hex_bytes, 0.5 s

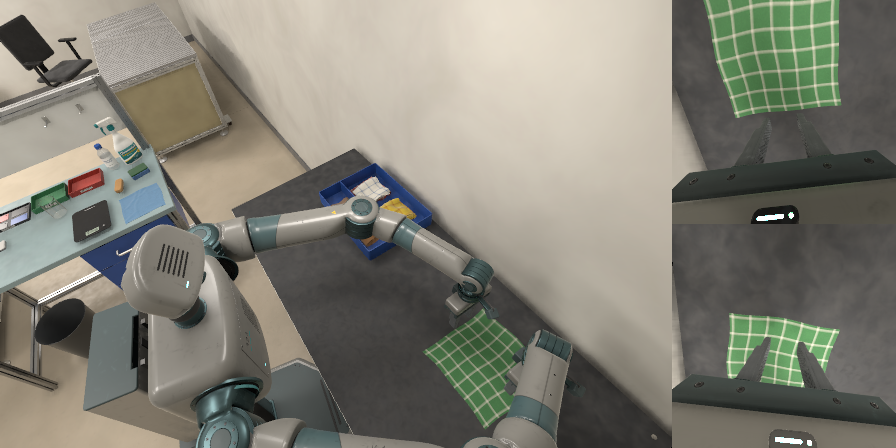R 357 1069 263, 0 100 0, -85 0 -52, 49. L 248 1065 456, -1 100 0, -84 -1 -54, 48. Base. Camera 1150, -10 77 63, 99 13 0

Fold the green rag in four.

7FF7FBA038008008009D395283BA268097E78339F4800800800
